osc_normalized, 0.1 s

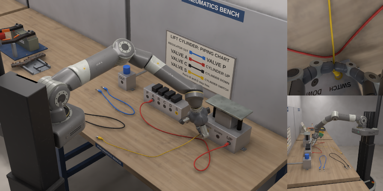R 646 -422 48, 22 -11 -97, 61 79 5, 0, tips 0 -15 158, 30 117 164, 0 6 160, -30 116 164. Base. Camera -958 -1121 1401, 70 46 -54, 55 -84 0

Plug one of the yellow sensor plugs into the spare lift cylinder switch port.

[0.004, -0.004, 0.005, 0.000, 0.000, 0.000, 0.90, 0.000, -0.031, 0.006, 0.000, 0.024, -0.017, 0.000, 0.050, 0.006, 0.000, 0.025, -0.019, 0.000, 0.000, 0.000]
